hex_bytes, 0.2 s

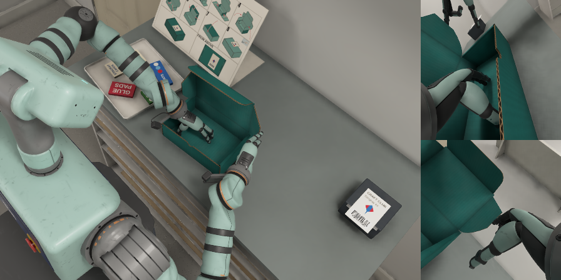R 162 981 590, 36 69 63, 35 -72 60, 59, tips 13 -10 103, 10 85 105, 5 37 62. L -8 1098 696, 3 100 0, -97 3 22, 81, tips 13 9 102, 18 -89 104, 2 -90 105. Base. Camera 1110, 3 85 53, 100 -4 0

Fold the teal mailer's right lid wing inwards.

9527A979B8008008003DA80080080081581D8028008008008008008008008008001BF800800800800800800800800800800800800
